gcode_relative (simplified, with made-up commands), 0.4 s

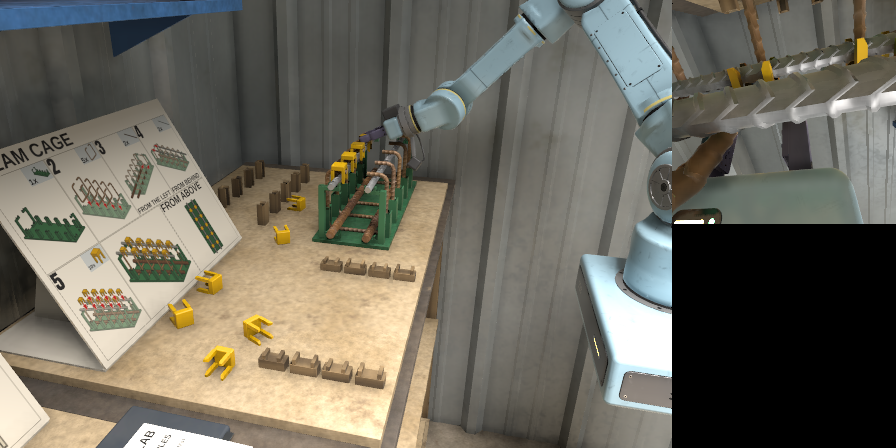R 626 -319 158, 90 0 -43, 1 100 2, 34. Base. Camera 376 880 468, 24 -89 -39, -97 -26 0

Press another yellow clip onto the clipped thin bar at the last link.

G91 G1 X-5.7 Y0.3 Z21.1 A0.3 B-0.2 C-0.3 S33.5
